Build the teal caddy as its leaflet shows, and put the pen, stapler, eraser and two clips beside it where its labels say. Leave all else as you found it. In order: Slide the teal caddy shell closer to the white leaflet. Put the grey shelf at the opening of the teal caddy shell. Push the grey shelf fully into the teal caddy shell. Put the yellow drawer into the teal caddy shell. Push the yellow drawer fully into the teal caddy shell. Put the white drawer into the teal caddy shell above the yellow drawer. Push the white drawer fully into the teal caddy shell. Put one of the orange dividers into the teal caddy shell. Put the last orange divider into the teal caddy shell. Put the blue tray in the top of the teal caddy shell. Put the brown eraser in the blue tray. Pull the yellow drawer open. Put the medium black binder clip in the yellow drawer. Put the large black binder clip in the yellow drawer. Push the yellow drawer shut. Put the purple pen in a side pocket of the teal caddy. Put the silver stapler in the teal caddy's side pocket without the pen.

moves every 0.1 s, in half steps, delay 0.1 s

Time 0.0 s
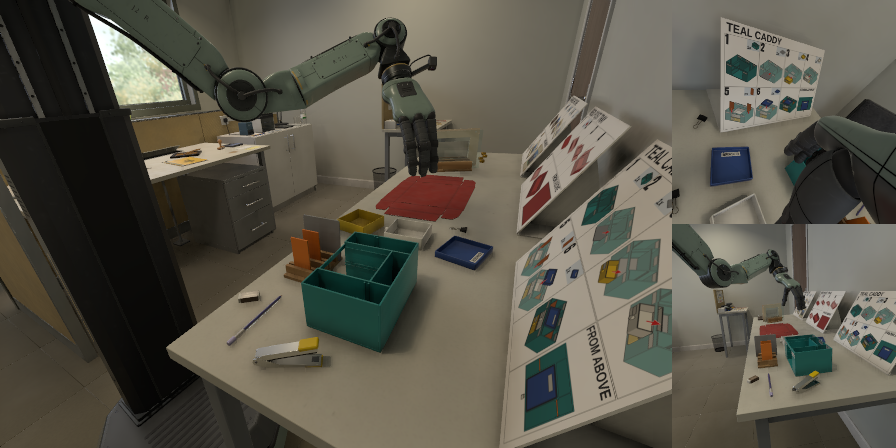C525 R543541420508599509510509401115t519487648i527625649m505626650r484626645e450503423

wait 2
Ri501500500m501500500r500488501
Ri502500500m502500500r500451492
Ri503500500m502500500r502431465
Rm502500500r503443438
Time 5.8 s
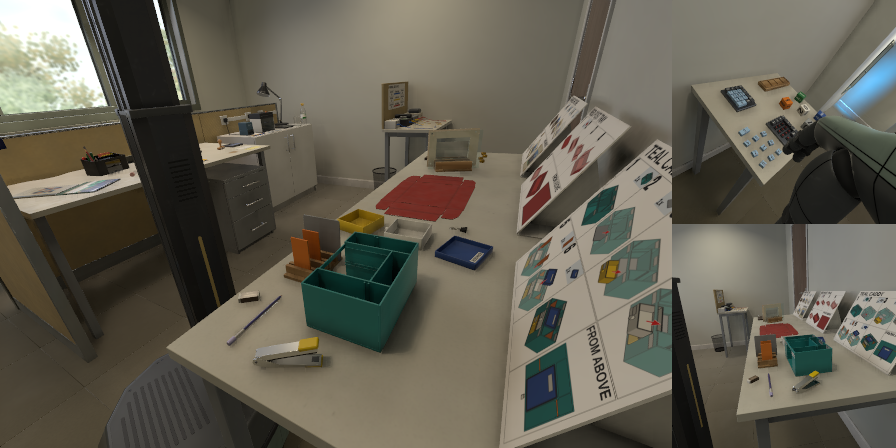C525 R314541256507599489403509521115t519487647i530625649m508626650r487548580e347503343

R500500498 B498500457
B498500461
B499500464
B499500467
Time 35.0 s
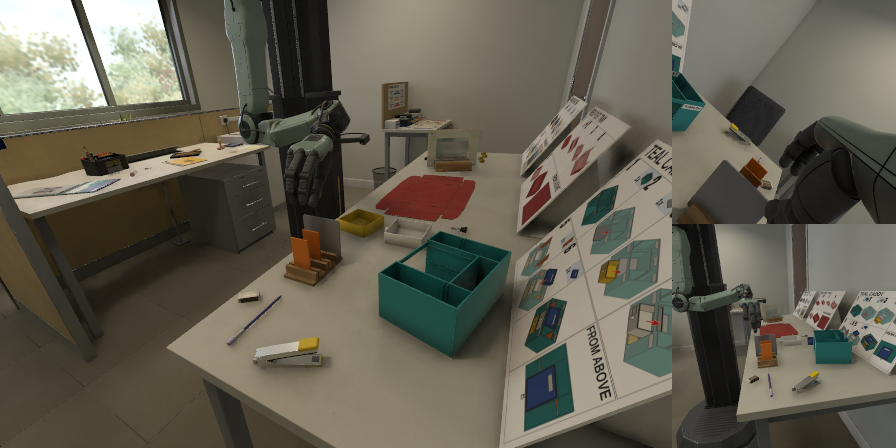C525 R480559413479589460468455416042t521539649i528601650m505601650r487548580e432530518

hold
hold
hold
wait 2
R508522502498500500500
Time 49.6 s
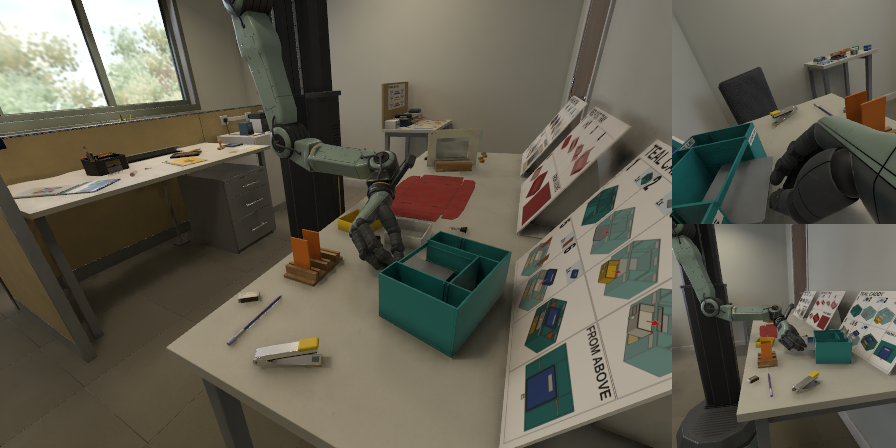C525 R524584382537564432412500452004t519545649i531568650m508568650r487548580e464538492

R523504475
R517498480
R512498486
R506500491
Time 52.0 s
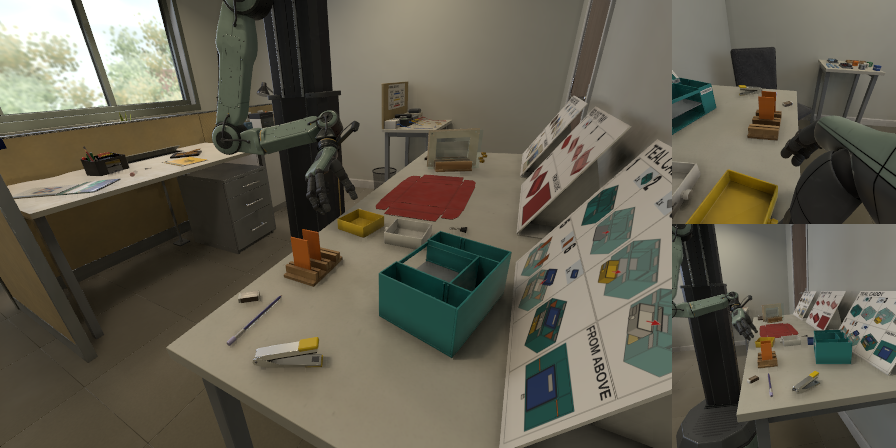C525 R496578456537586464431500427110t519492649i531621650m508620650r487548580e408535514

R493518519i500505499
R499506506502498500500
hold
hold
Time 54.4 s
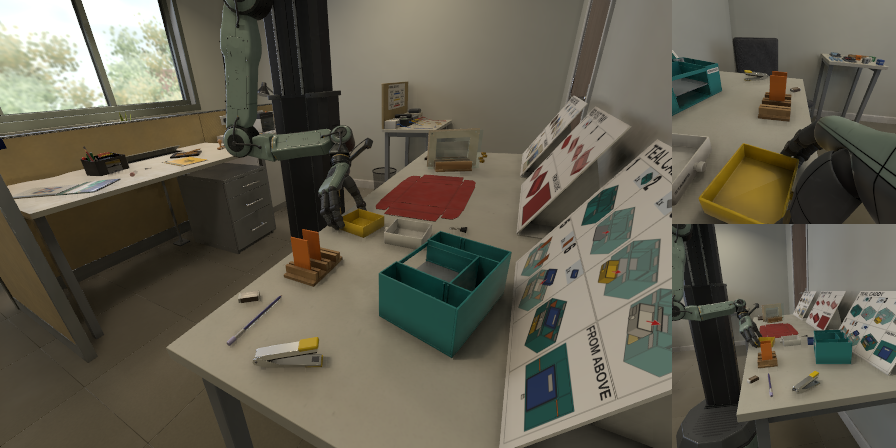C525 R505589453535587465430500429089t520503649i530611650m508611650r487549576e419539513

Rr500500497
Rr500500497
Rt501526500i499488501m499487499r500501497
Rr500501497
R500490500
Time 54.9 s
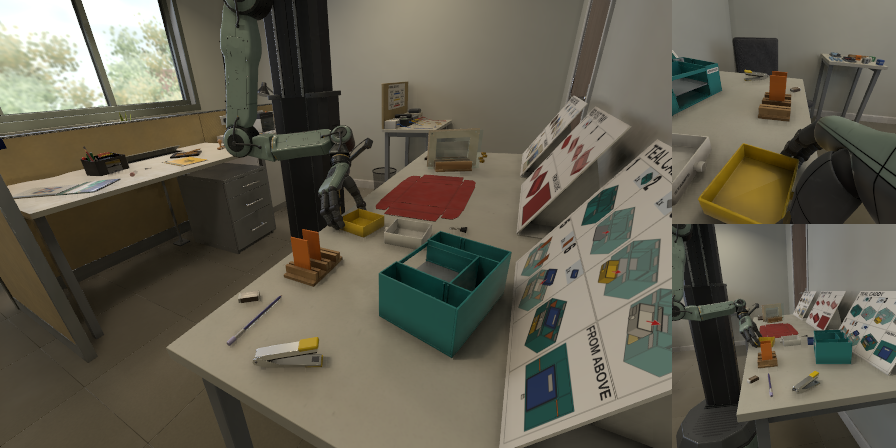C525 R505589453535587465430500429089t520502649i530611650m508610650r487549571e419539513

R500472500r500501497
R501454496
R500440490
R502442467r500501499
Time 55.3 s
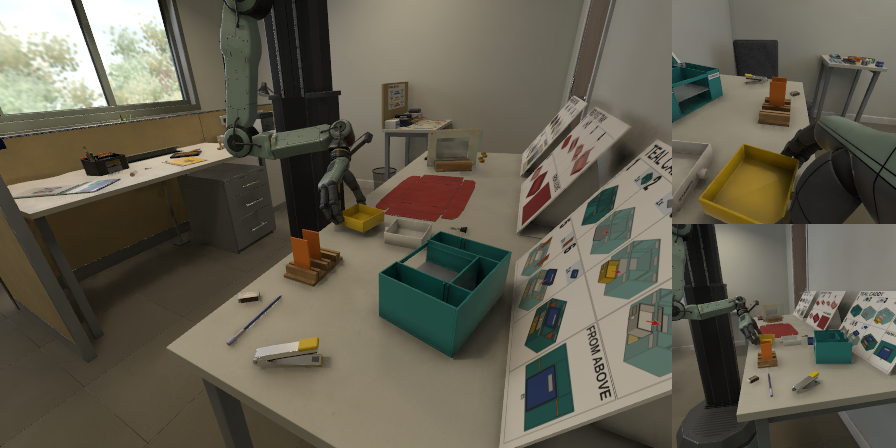C525 R505579452535587466430500428089t520503649i530611650m508610650r487550568e420539513

R506458434
R510472410
R509484397
R509492391498500501500
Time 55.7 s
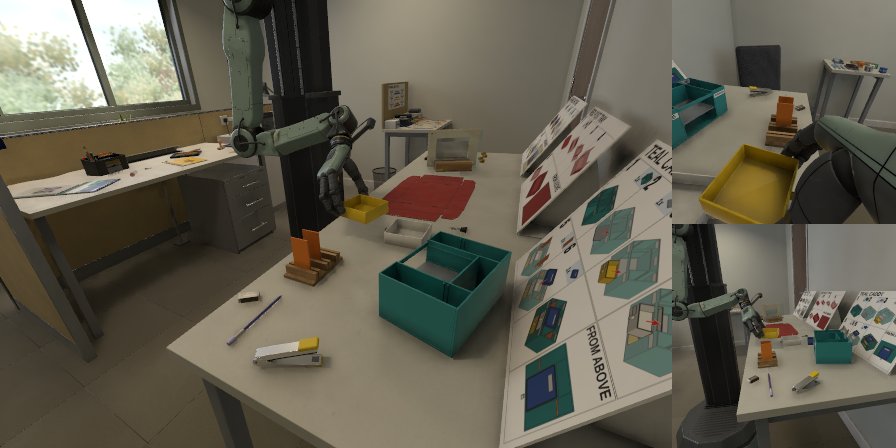C525 R507573437536587466430501428089t520503649i530611650m508610650r487551567e429540515

R508500386
R508508385498500500500
R509516389
R509522399
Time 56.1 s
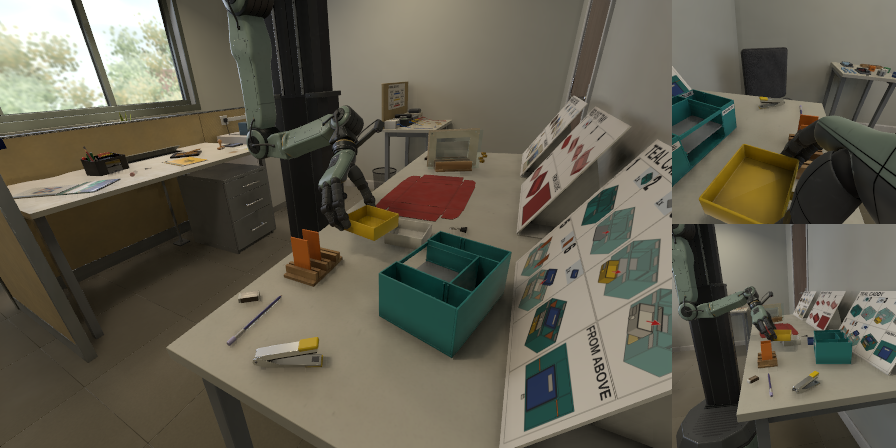C525 R508573412536587467431501428089t520503649i530611650m508610650r487551567e443541509

R506524417498500501500
R504522433
R502518449
R503514464
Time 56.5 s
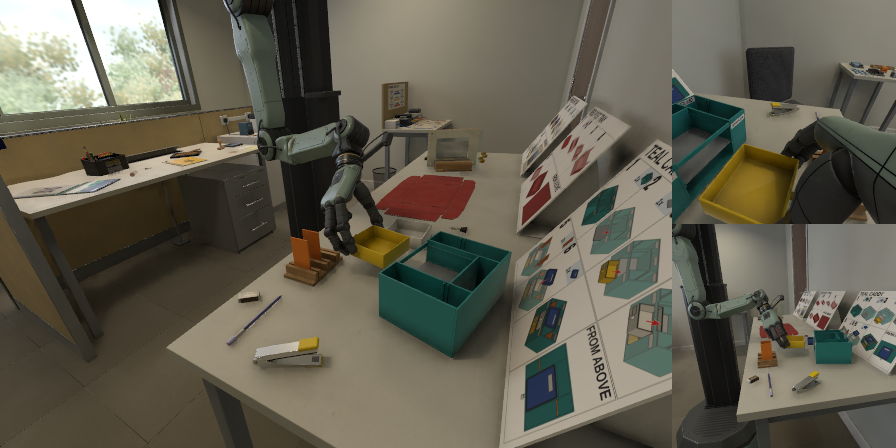C525 R510579394535587467431500427089t520503649i530611650m508610650r487551567e450541501

R502510482
hold
hold
Rt500525499m500487499
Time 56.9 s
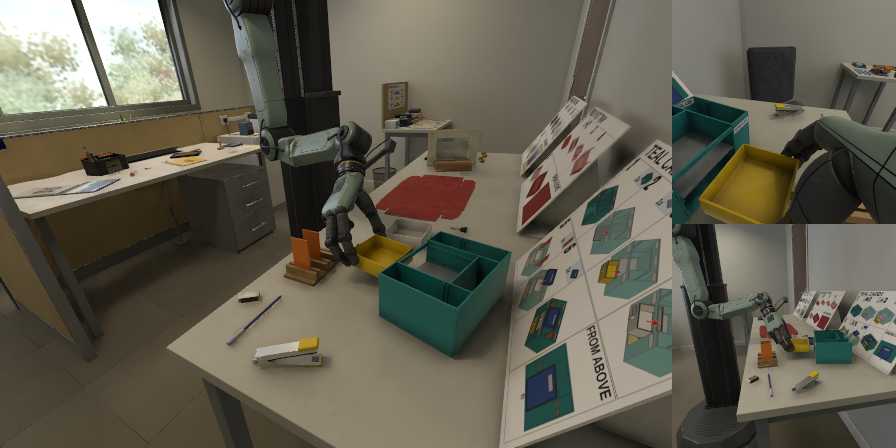C525 R510580391535587466431500428089t520503649i530611650m508610650r487551567e451541499

hold
R500504498
R505518495498498500500
R507530489498496500500
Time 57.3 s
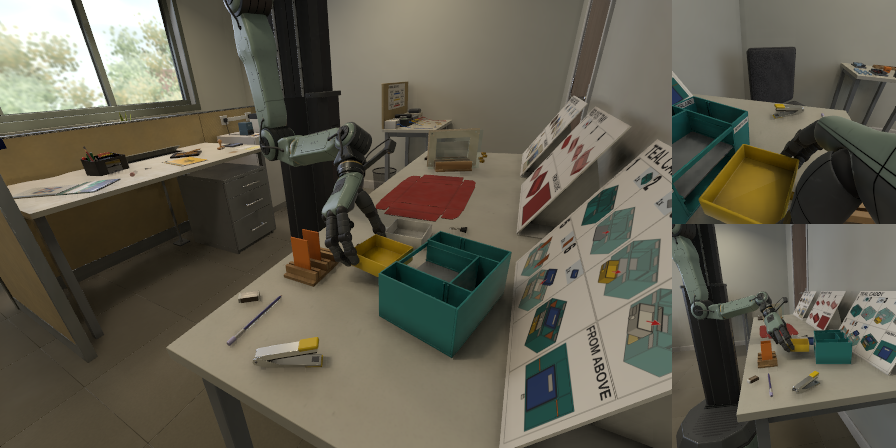C525 R510581391535587466431500428089t519503649i530611650m508610650r487551567e451541499

R505530489498496500500
R505524489
R506514491
R508504492
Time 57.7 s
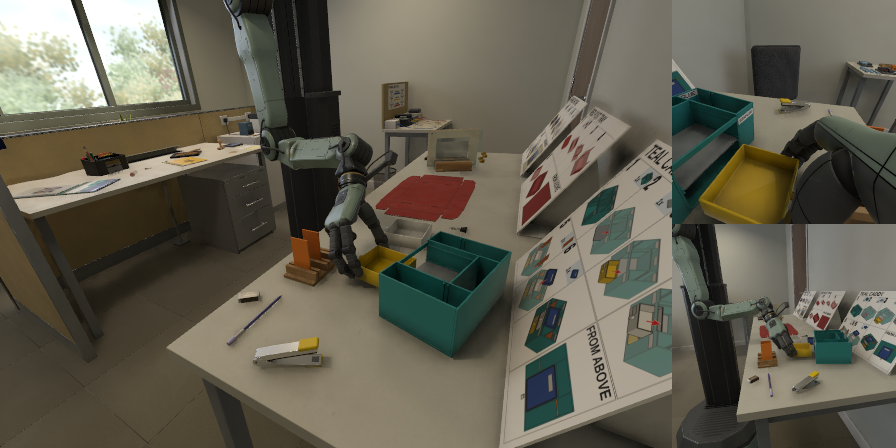C525 R512587388536587466433499426089t519503649i530611650m508610650r487551567e452541498

hold
hold
hold
R503498495499498498500
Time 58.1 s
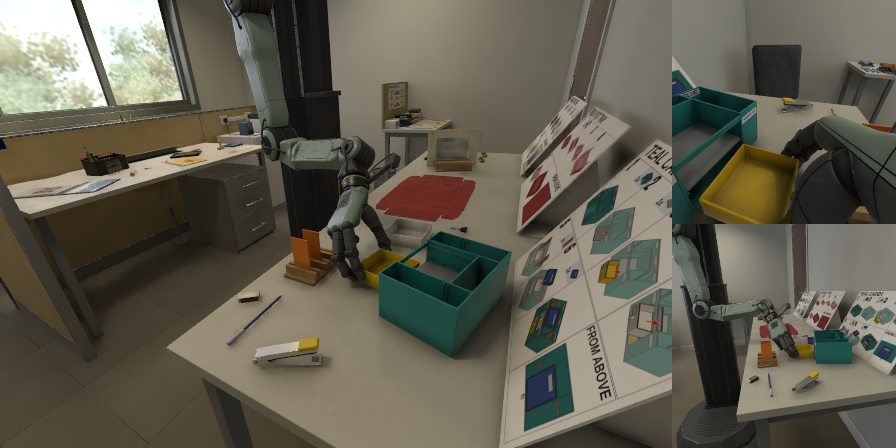C525 R513587388536587466433499426089t519503649i530611650m508610650r487551567e453540497

R506498491
R507498489
R504500491500502500500
R504500493500506500500
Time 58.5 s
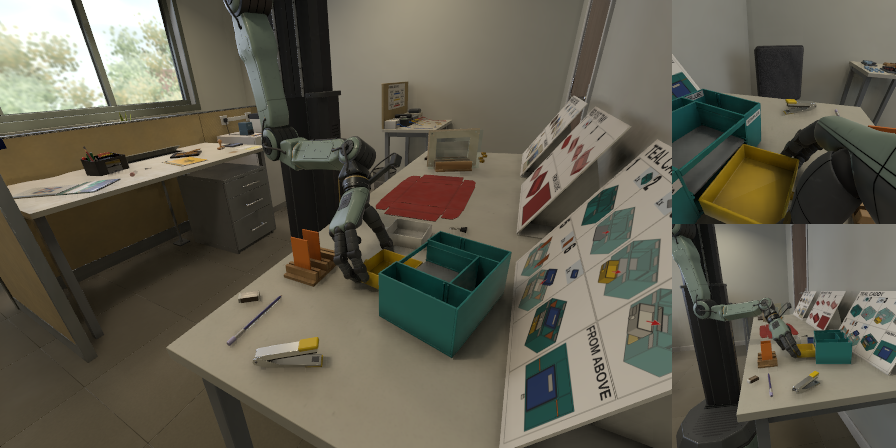C525 R514587386537586465433499426089t519503649i530611650m508610650r487551567e454540496

R505500497500506500500
R506498500500506500500
R508500500500508500500
R511500497
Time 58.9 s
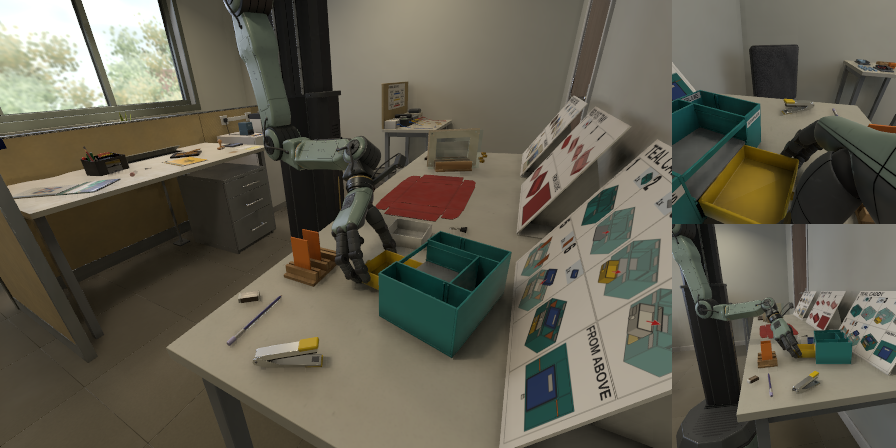C525 R516587385535586463429499430089t519502649i530610650m508610650r487551567e456540494

R510500494500504500500
R507500496
hold
hold
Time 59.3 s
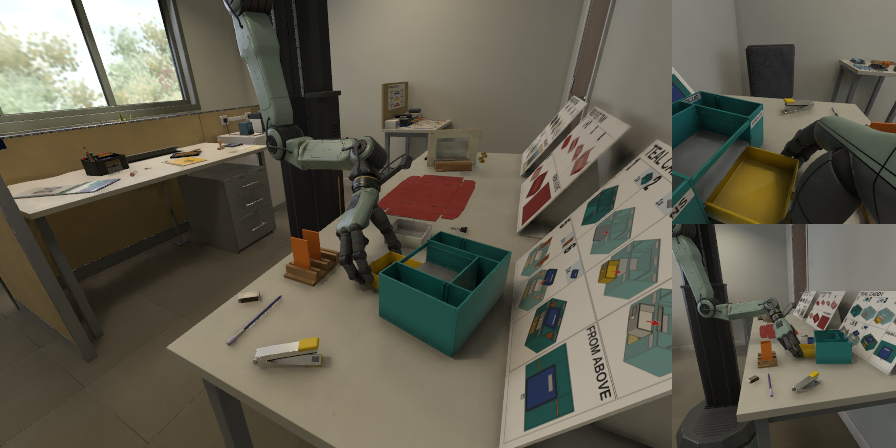C525 R517587384535586463428499431089t519502649i530610650m508610650r487551567e458539492

hold
R508500492
R519502482
R525502475
R526500471t502526500
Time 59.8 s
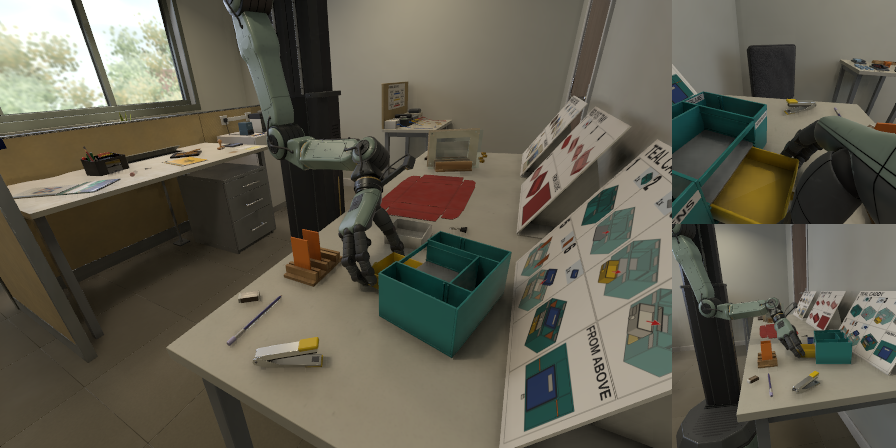C525 R520587381535586463428499431089t519502649i530610650m508610650r487551567e461538489

R525498473
R522498477
R514500485
R505500495
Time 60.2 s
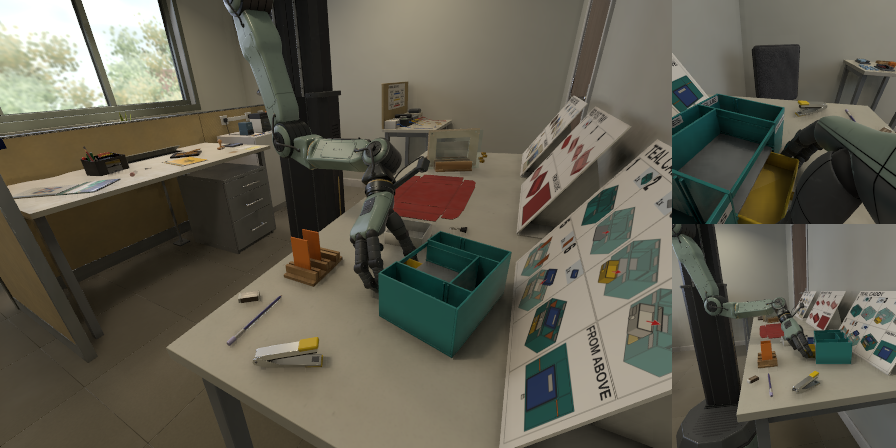C525 R525587376535586463428500431089t519502649i530610650m508610650r487551567e466536484

hold
hold
Rt501519501i500491501m500491500
Rt500506500i500497500m500497500
R500500500500502500500t500499500i500501500m500501500
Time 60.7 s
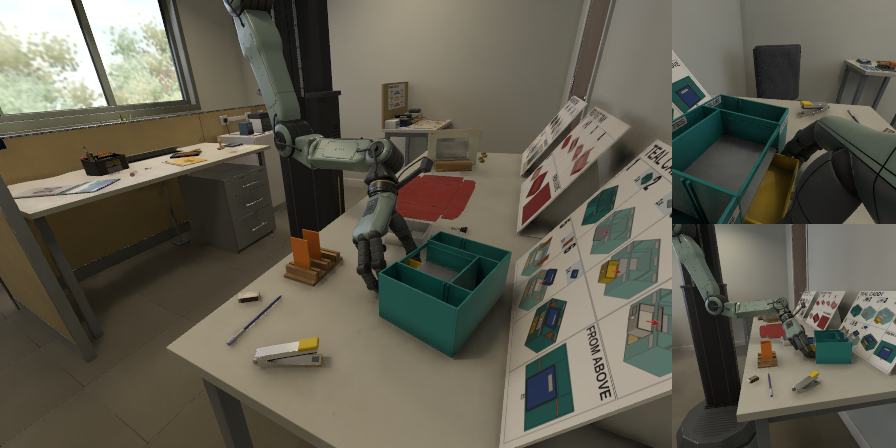C525 R525587376535586463428499431090t519502649i530611650m508611650r487551567e466536484

hold
Ri500501500m500501500
Rt500500501i500501500m500501500
Rt500498500i500503500m500503500
Rt500494500i500506500m500506500r500499504
Rr500497507
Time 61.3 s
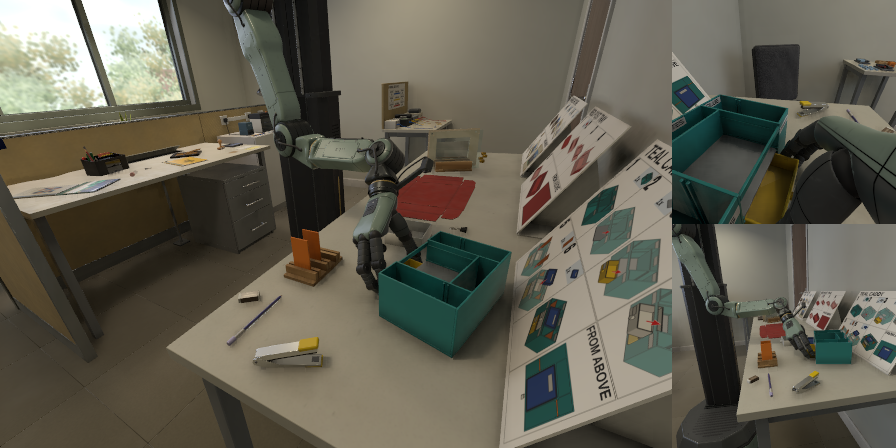C525 R525587376535586463427500431096t519499649i530615650m508614650r487551567e466536484

Rr500497508
Rr500499507
Rr500500505
hold
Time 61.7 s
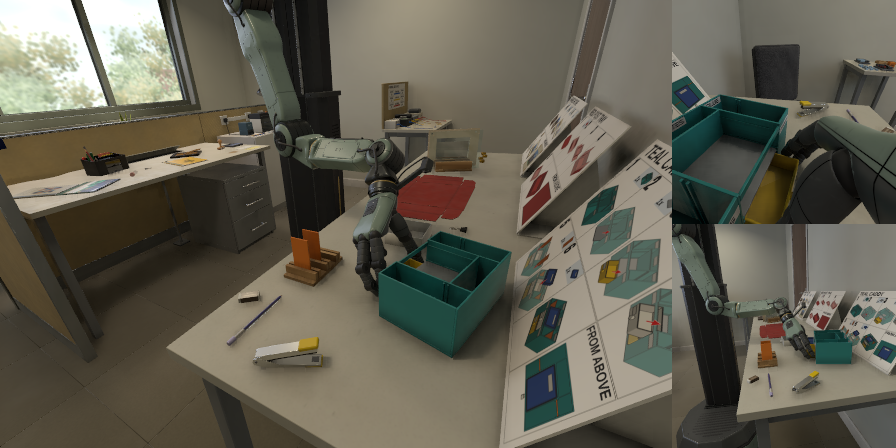C525 R525587376535586463427499431105t519494649i530619650m508618650r487548578e466536484

Rr500500502
R497500503
R484500516
R471500532
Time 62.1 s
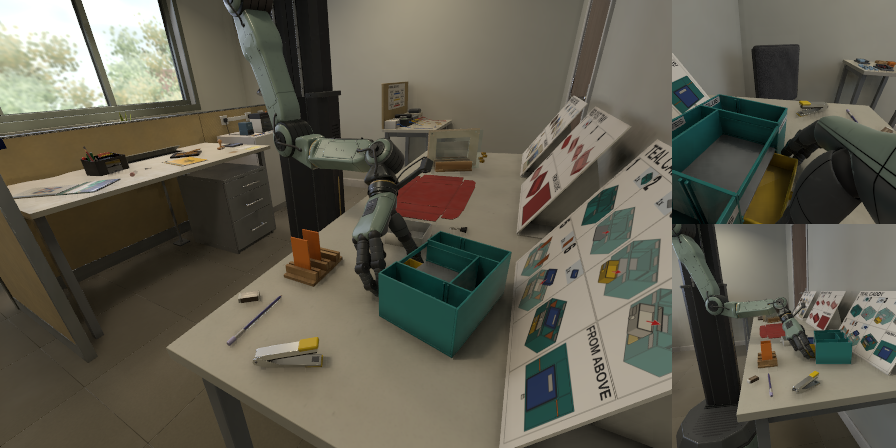C525 R524587377534586463427500431105t519494649i530619650m508618650r487548580e465536485

R473498541500496500500
R487498542500492500500
R507500537502490500500
R524502529502490500500
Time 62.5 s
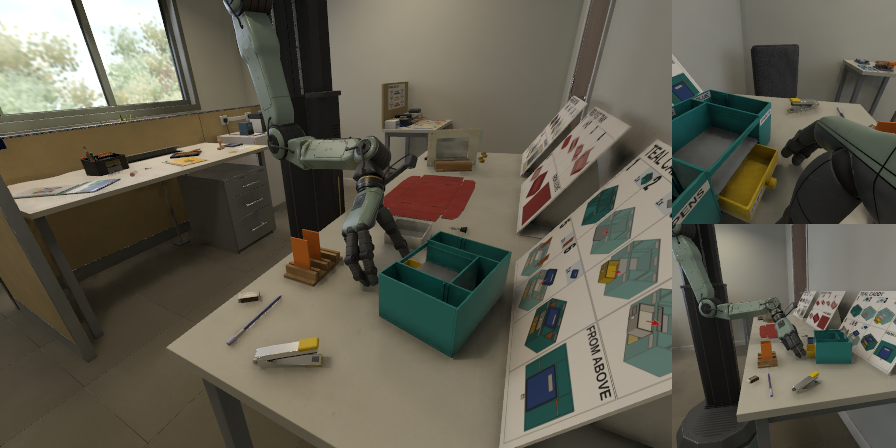C525 R522587387536586465431500427105t519494649i530619650m508618650r487548580e459539493

R530500505502492500500
R529500484
R527500474
R523500475
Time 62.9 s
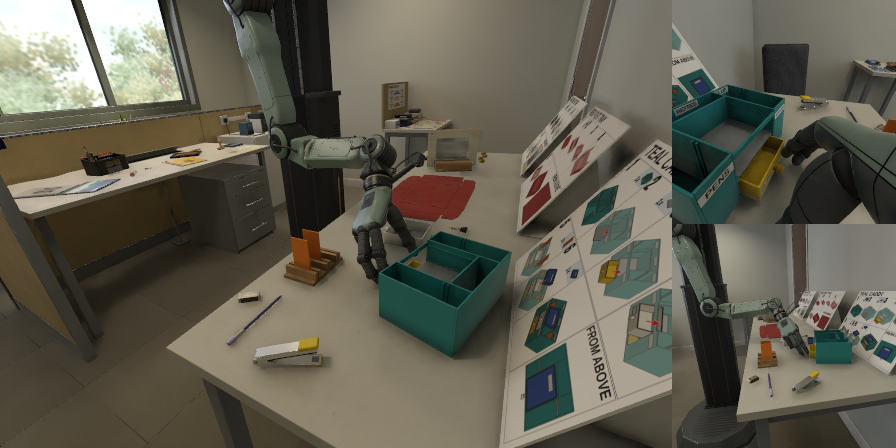C525 R527587385537587467433500426105t519494649i530619650m508618650r487548580e463538489

R517498480
R514498487
R508498494
hold
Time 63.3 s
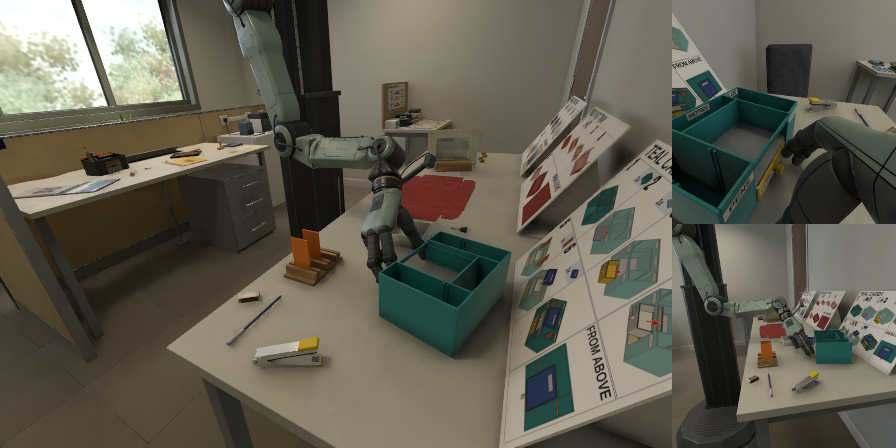C525 R530587381537587467433500425105t519494649i530619650m508618650r487548580e466536486

R500500500
hold
R498500501t500497500i500503500m500503500
R484498515t500494499i501505499m500506500
R470494528499500498500t500494499i500506499m500507500
R469474533
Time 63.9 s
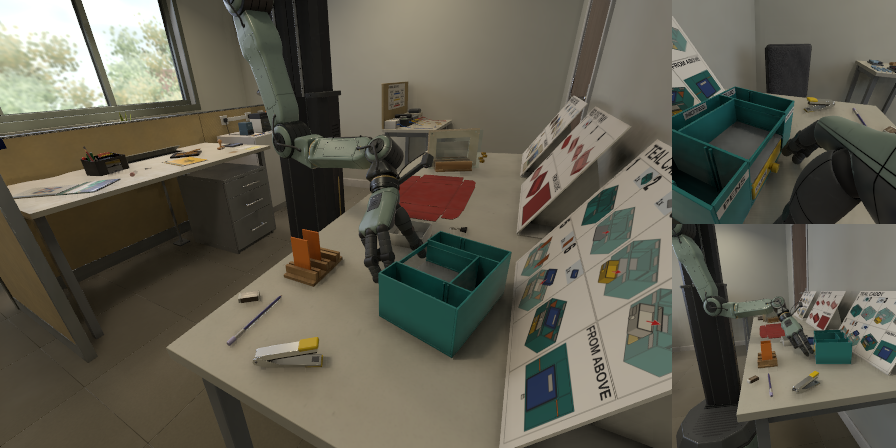C525 R527587384538586467433500426115t519488648i531624649m508624650r487548580e462538490

R471454534
R466454547499498498500
R456464567495496497500
R450478586491494494500
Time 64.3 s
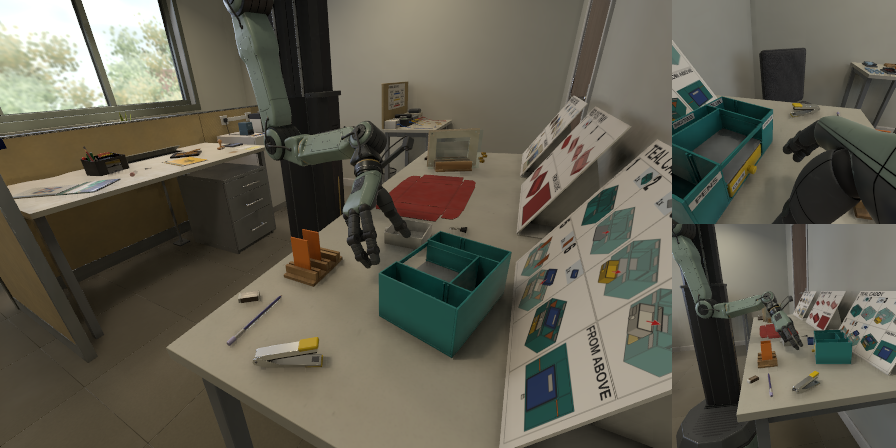C525 R518577397540584464435499424115t519487647i530626649m508626650r487548580e452541500

R449490597488494489500
R456498600487492486500
R463502600487490486500
R478508596489488485500
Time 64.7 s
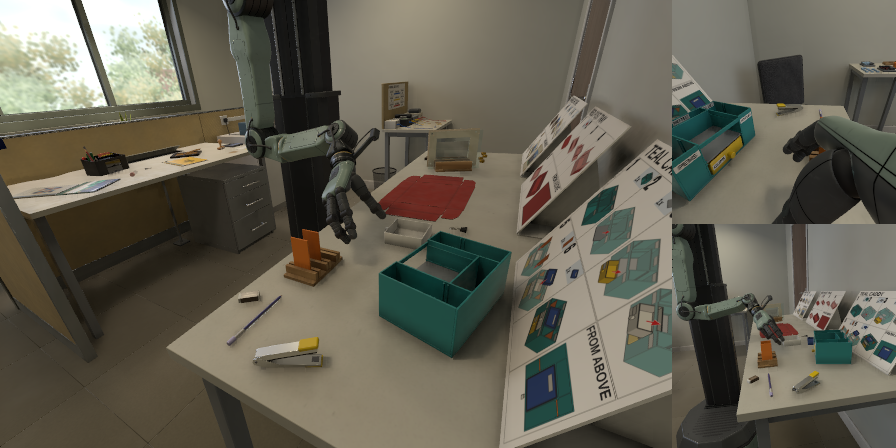C525 R509576419550576460439498420115t519487647i530626649m508626650r487548580e430540518

R494514589490486481500
R513518573490486481500
R527520556492484484500
R530520538495486486500
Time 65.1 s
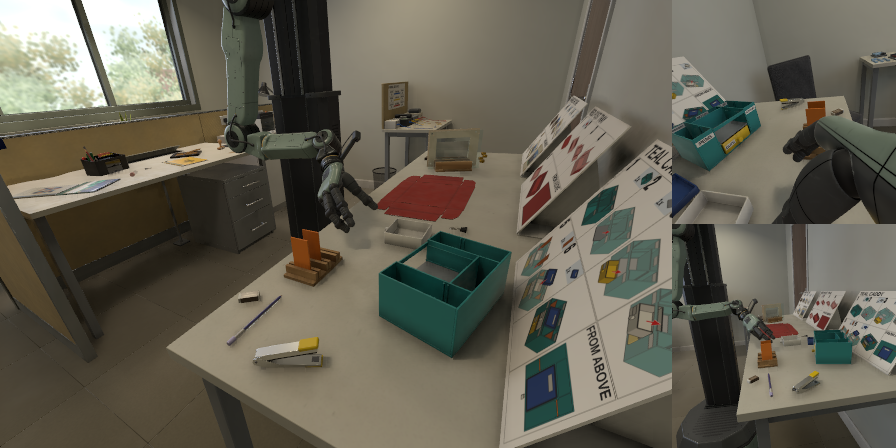C525 R512578433562567460447499415115t519487647i530626649m508626650r487548580e415537523

R527516523499490489500
R516508512500494494500
R505502505
hold
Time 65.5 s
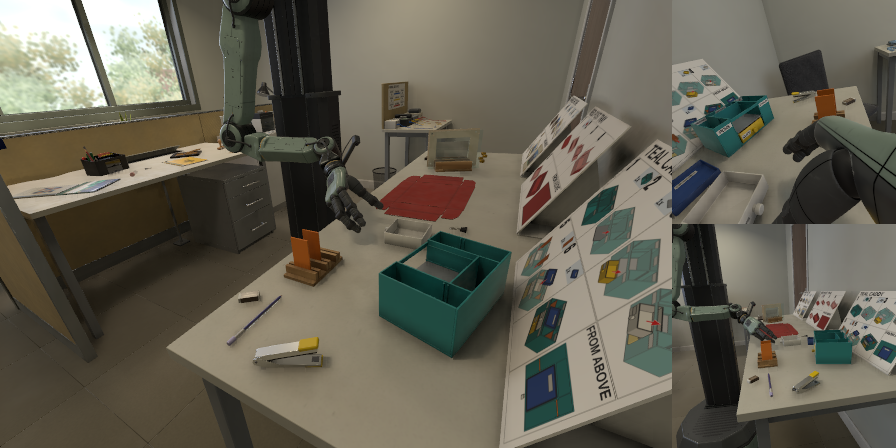C525 R516580436567564462451500413115t519487647i530626649m508626650r487548580e414536523

hold
R521500491
R544502482500502500500
R555504479501504502500
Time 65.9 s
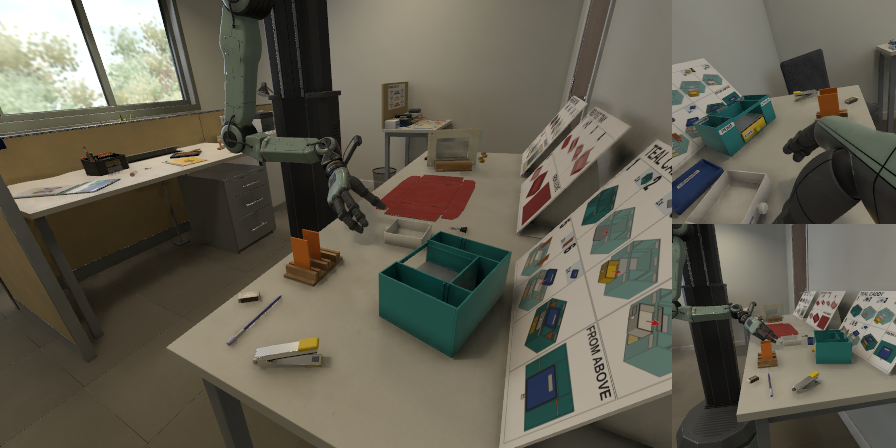C525 R521580434567563462450500413115t519487647i530626649m508626650r487548580e418538520

R557508479
R546520483
R528532486
R515532491500502500500
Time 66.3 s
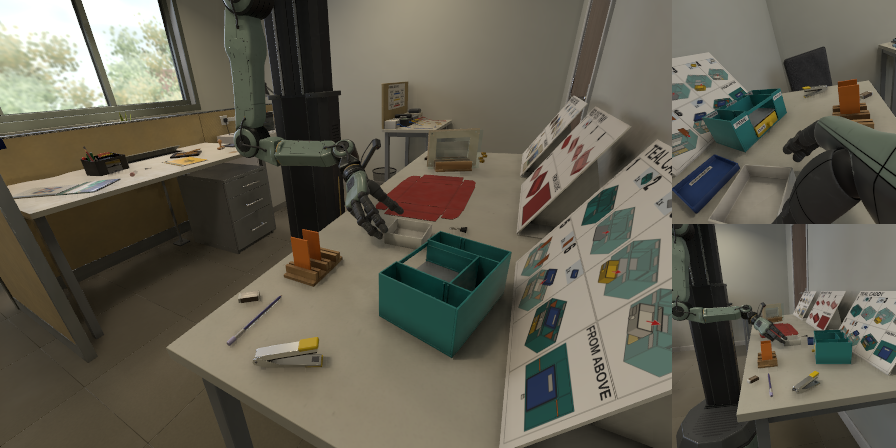C525 R531585430566565461449500414115t519487647i530626649m508626650r487548580e428540515

R510526494
R505516497
hold
hold
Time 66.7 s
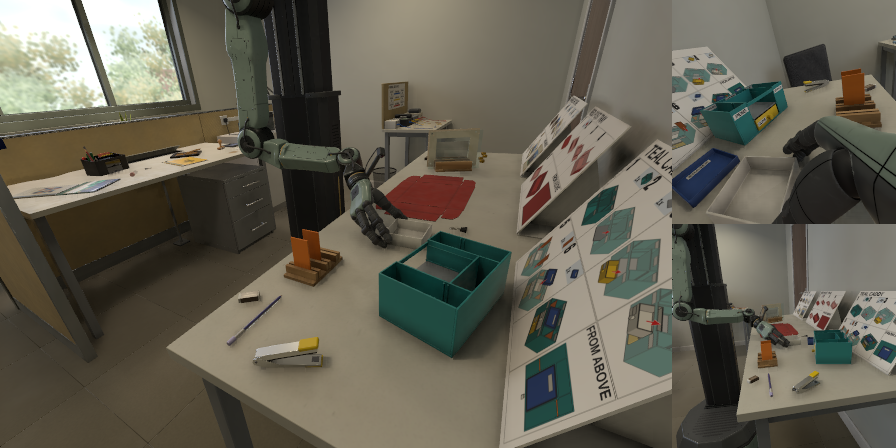C525 R532589429566564461449500414115t519487647i530626649m508626650r487548580e430541514

Rt500504502i500495501m500498500
Rt500507502i500492501m500495500
Rt500510501i500490500m500491500
Rt500510500i501491500m500490500
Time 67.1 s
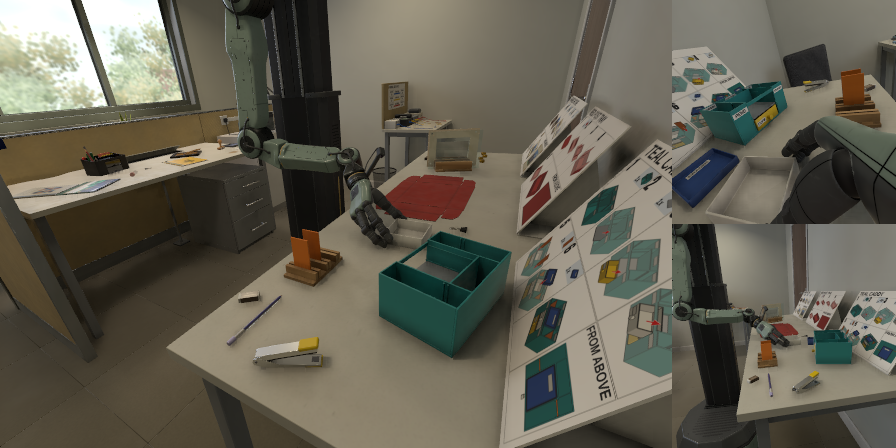C525 R532589429566564461449500414106t519493649i530617650m509621650r487548580e430541514

Rt500508500i501491500m500489500
Rt500493498i500501500m500489500
Rt500496500i500498500m499499500
Rt501511502i499490500m499494500r500500497
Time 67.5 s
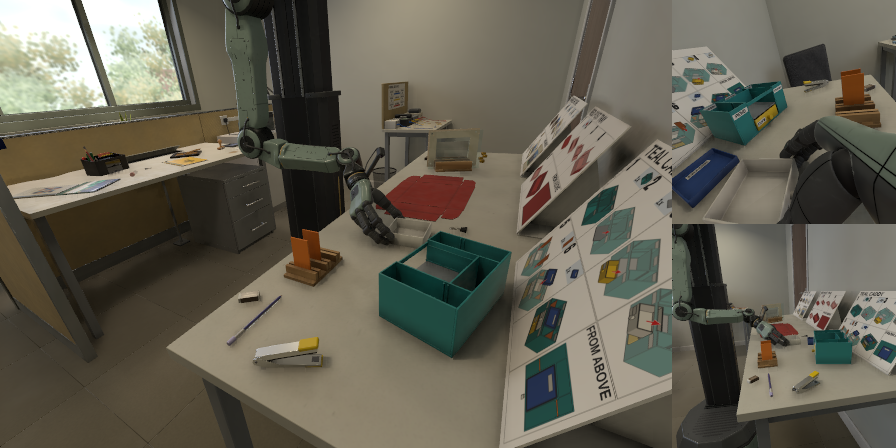C525 R532589429566564461449500414099t519493649i531613650m509609650r487548580e430541514

Rt501528502i499483501m499490500r500500496
Rt501527500i499486500m500487499
Ri499486500r500500497
Rm500487499r500500497
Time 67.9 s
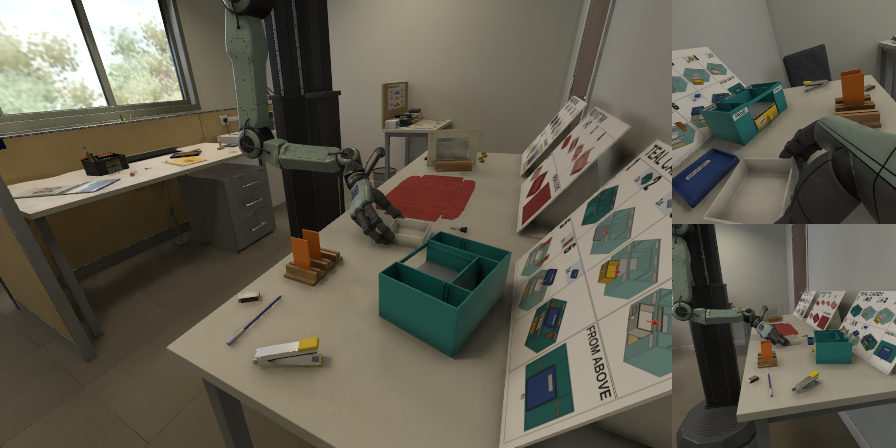C525 R532589429566565461449500414089t519500649i531608650m509609650r487548575e430541514

Rt501523501r500500497
Rm499488499r500501497
Rr500501497
R500498500
R500482500t501524501r500501497
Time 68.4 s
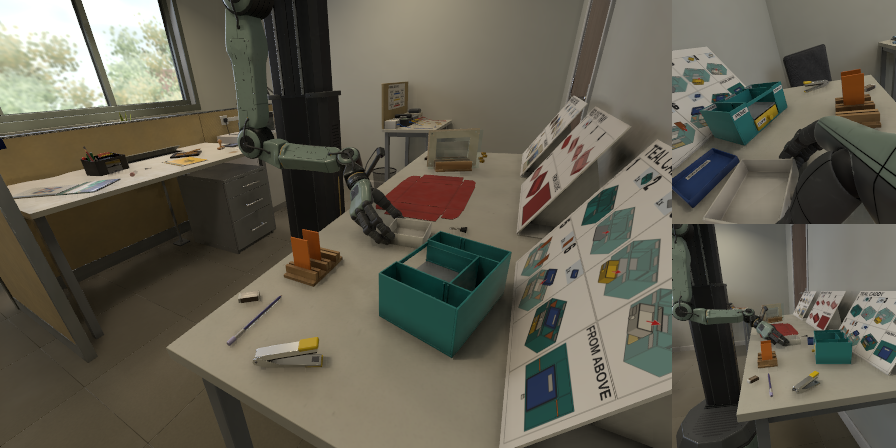C525 R532589429566565461449500414089t519500649i531607650m508608650r487549571e430541514

R500464500
R499448498
R493442488500502500500r500502499
R477454459500506500500
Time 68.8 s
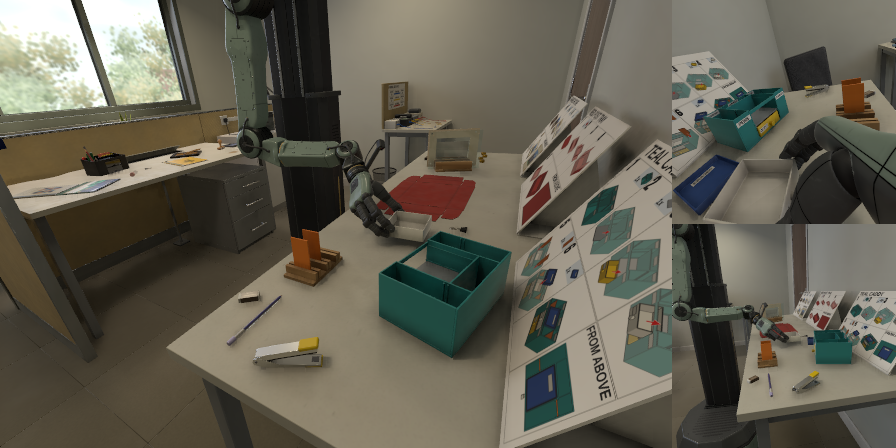C525 R531580429566565461448500414089t519500649i530607650m508608650r487550568e429540515

R461472433500512500500
R451480416498514500500
R449484409498516500500
R448486411500516500500
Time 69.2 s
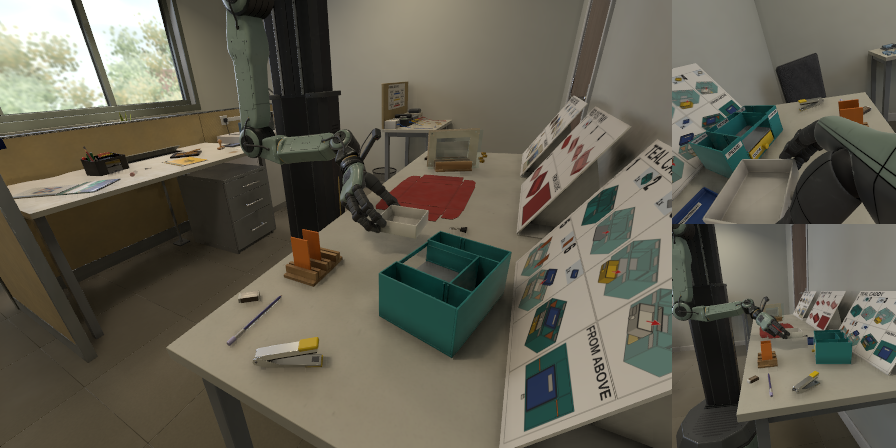C525 R523574414562565456442501419089t519500649i530607650m508608650r487552568e434541516

R452488420500516502500
R459490432498514501500
R467492442498512500500
R476492455500510500500
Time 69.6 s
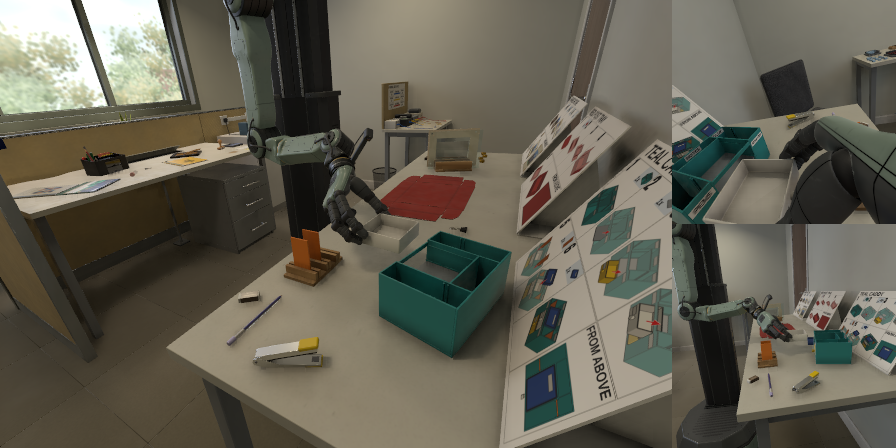C525 R513571397557565450434500425089t519500649i530607650m508608650r487552568e439541513

R481494468500508502500
R490498483
hold
hold
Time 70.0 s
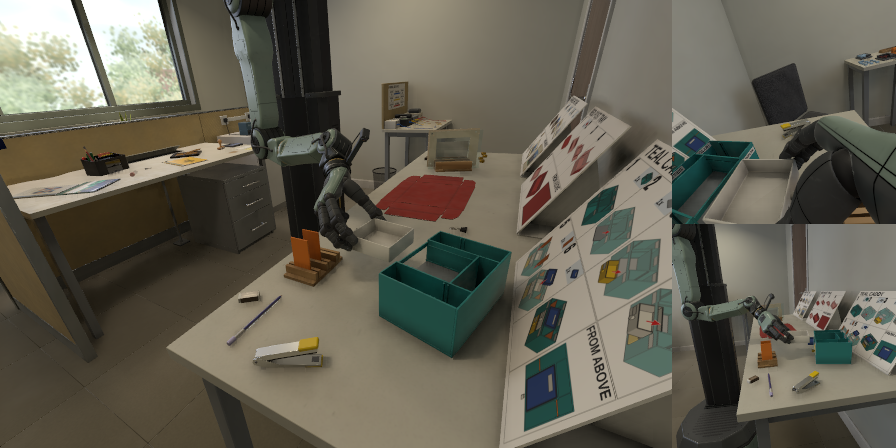C525 R509570391555565448431500428089t519500649i530607650m508608650r487552568e441541511

hold
R505514497498502500500
R508530492498504500500
R509532490499504498500
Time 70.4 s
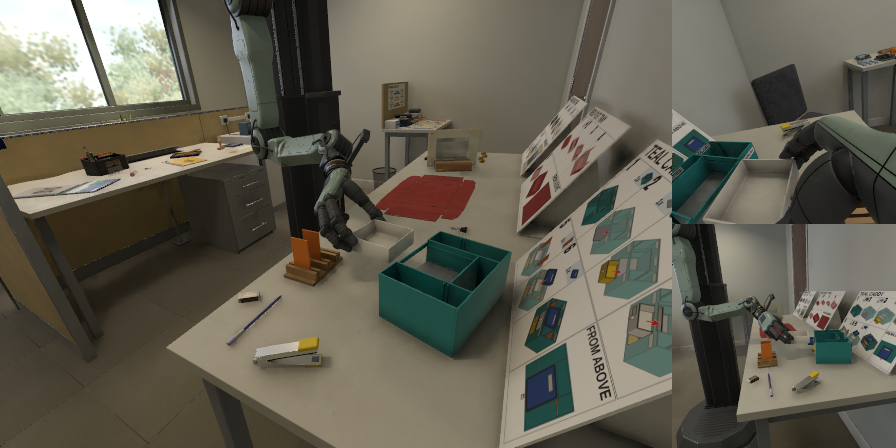C525 R510573390554565446430500429089t519500649i530607650m508608650r487552568e442541510

R509524490
R508514492500502500500
R508504494
R505500495t500524501
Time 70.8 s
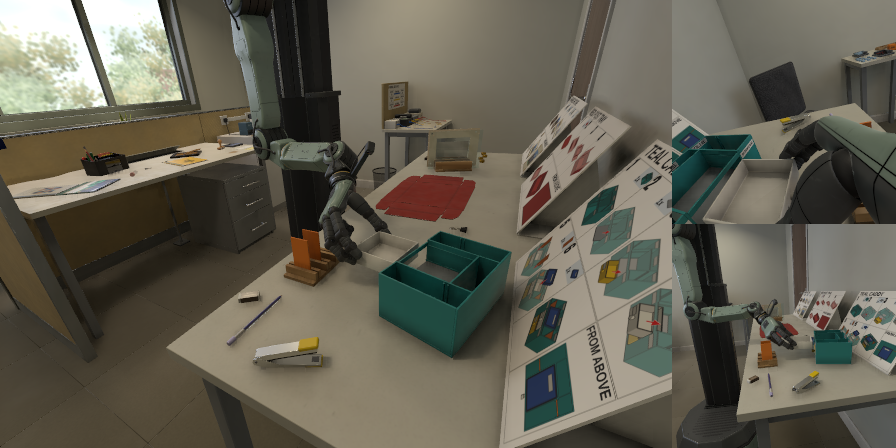C525 R512577388554564445429500430089t519500649i530607650m508608650r487552568e444541507

hold
hold
hold
R501500496
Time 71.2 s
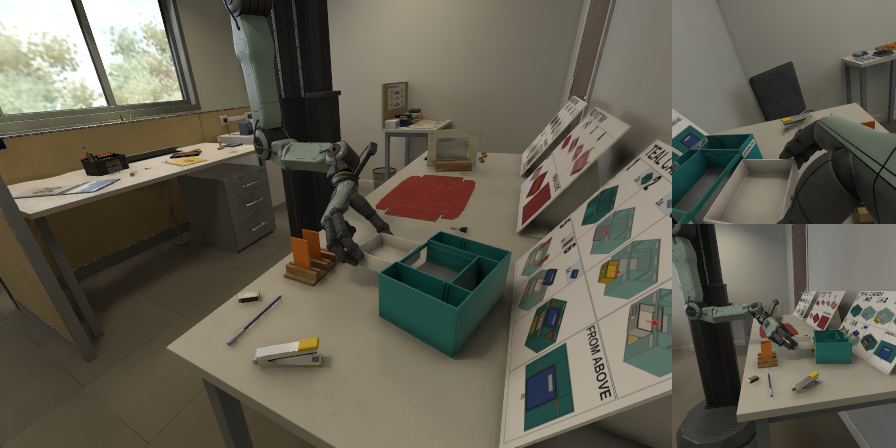C525 R512577388554564445429500430089t518500649i530607650m508608650r487552568e444541507

R506500491
R507500489
R504500491
R503498495500504500500
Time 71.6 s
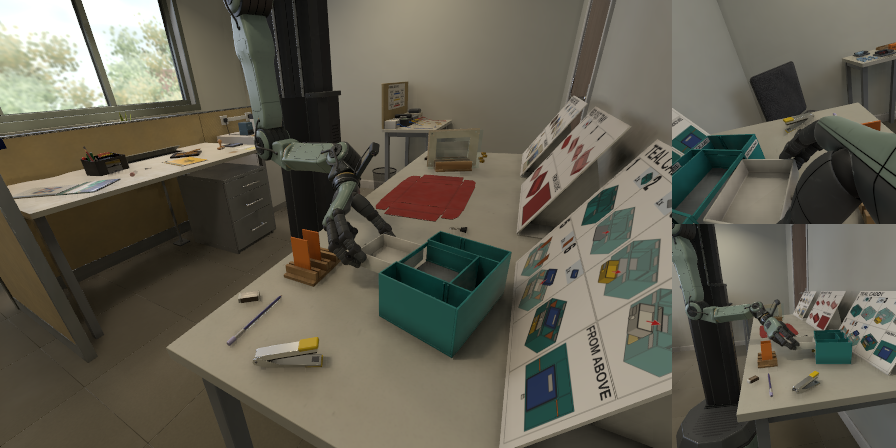C525 R513577385554564445428500430089t518500649i530607650m508608650r487552568e446541505

R505498497500506500500
R506500500500506500500
R508500500500508500500
R511500497
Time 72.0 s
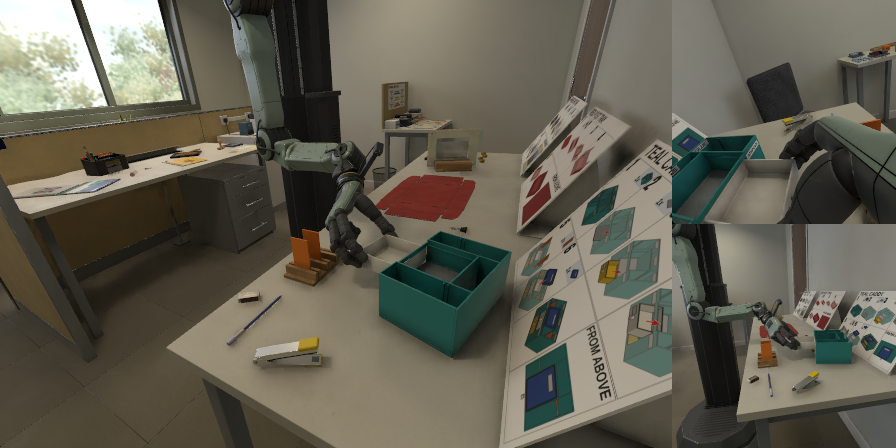C525 R515577385550564442425500434089t518500649i530607650m508608650r487552568e448541503

R512500495500504500500
hold
hold
R500500500
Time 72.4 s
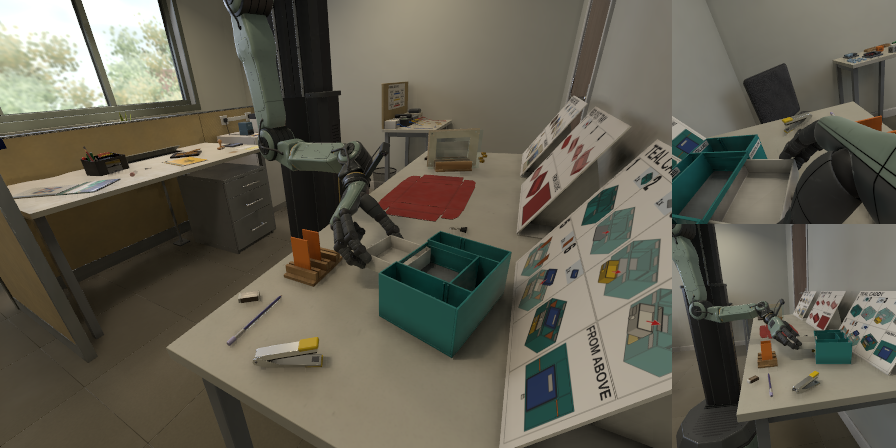C525 R516577384550564441424500435089t518500649i530607650m508608650r487552568e449541502

R500500500
R500500498t503524501
R506500493
R514500487
R519500480
R522500477
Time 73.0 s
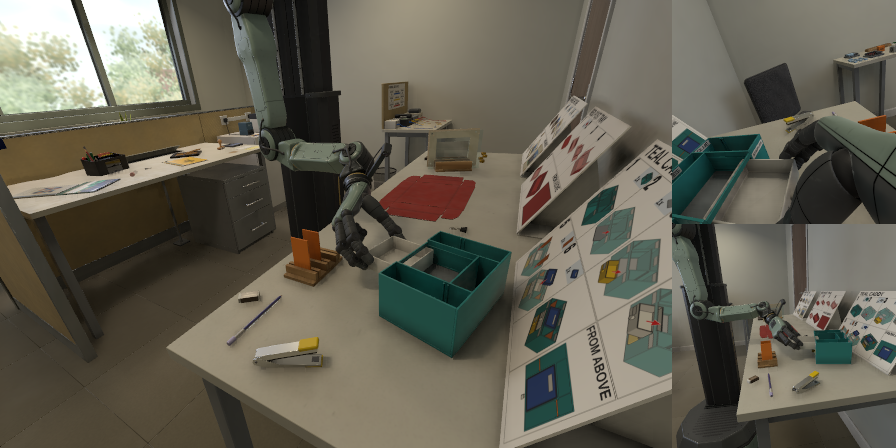C525 R518577382550564441424500435089t519499649i530607650m508608650r487552568e452541499

R522500477
R522500479
R519500480
R517498480
